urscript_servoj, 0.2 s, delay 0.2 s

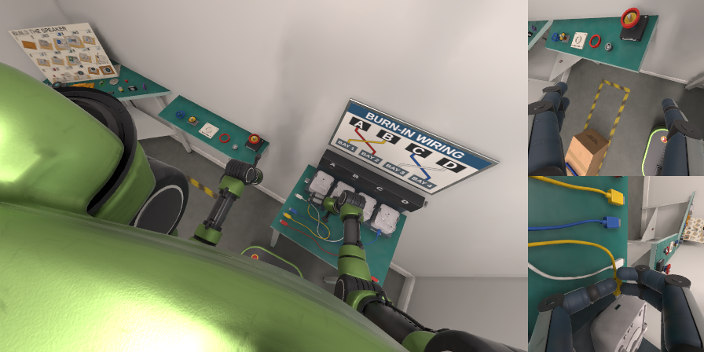R joints -11 4 69 10 -69 -80, 467 -22 50, 5 77 -64, 0 64 77, 1, tips 0 -8 125, 12 9 131, -12 12 131. L joints 4 -22 117 11 -71 81, 416 291 181, 38 51 -77, 19 -86 -48, 126, tips 0 75 145, 12 -74 147, -12 -74 147. Torso joints 814. Base. Camera 86 28 998, 38 20 -90, 46 -89 0
servoj([-0.1931, 0.0729, 1.1972, 0.1752, -1.2002, -1.3951]) # right
rq_move(253) # right
set_thumb([0.000, -0.008, 0.125]) # right
set_index([0.012, 0.009, 0.131]) # right
set_middle([-0.012, 0.012, 0.131]) # right
servoj([0.0656, -0.3871, 2.0476, 0.1955, -1.2469, 1.4154]) # left
rq_move(0) # left
set_thumb([0.000, 0.075, 0.145]) # left
set_index([0.012, -0.074, 0.147]) # left
set_middle([-0.012, -0.074, 0.147]) # left
set_torso([0.814])
set_base([0.000, 0.000, 0.0000])

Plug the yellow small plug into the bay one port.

servoj([-0.1926, 0.0832, 1.1838, 0.1743, -1.2006, -1.3862]) # right
rq_move(255) # right
set_thumb([0.000, 0.003, 0.118]) # right
set_index([0.012, -0.002, 0.124]) # right
set_middle([-0.012, -0.001, 0.124]) # right
set_base([0.000, 0.000, 0.0001])
